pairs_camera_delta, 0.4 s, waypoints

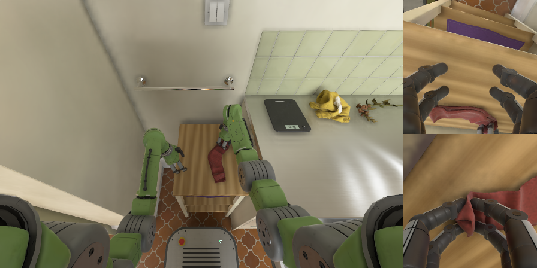R 136 61 892, -3 62 78, -69 55 -46, 1, tips 19 -10 145, 18 7 144, -18 9 145, -18 -10 145. L -108 150 790, 30 52 80, -24 -77 59, 60, tips 18 38 147, 18 -38 146, -18 -38 147, -18 38 147. Base. Head 0 53. Camera 844, 0 -60 -80

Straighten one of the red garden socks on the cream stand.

R: position x=-10 y=-6 z=-24 rotation rx=+9.0 ry=+7.2 rz=-5.4 grip=-1 thumb thumb_x=+0 thumb_y=+6 thumb_z=-2 index index_x=+0 index_y=-7 index_z=-2 middle middle_x=+0 middle_y=-9 middle_z=-3 ring ring_x=+0 ring_y=+11 ring_z=-4 | L: position x=+0 y=+0 z=+0 grip=-1 thumb thumb_x=+0 thumb_y=+0 thumb_z=+0 index index_x=+0 index_y=+0 index_z=+1 middle middle_x=+0 middle_y=+0 middle_z=+0 ring ring_x=+0 ring_y=+0 ring_z=+0 | base forward=+0 left=+0 turn_left=+0.0
